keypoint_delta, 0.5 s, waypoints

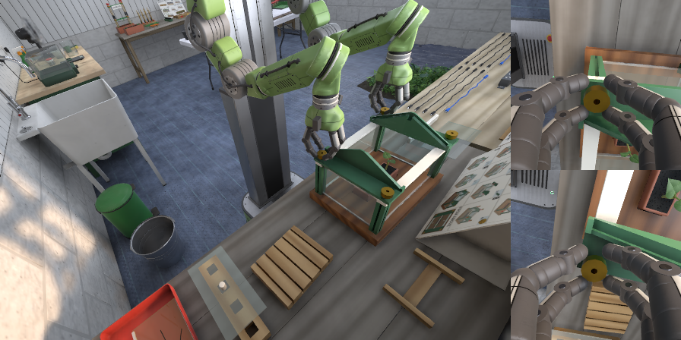R 121 451 528, 0 100 1, 80 0 -60, 13, tips 19 -15 146, 18 14 147, -18 15 146, -18 -16 147. L 362 454 709, -1 100 0, 65 0 -76, 14, tips 18 15 147, 18 -15 147, -18 -15 147, -18 15 147. Base. Camera 661, -11 68 73, 99 17 0

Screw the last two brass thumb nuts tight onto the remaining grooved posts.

R500500500493500463507500537t500499500i500501500m500499500r500502500 L499500500517500535487501465t500501500i500500500m500500500r500500500
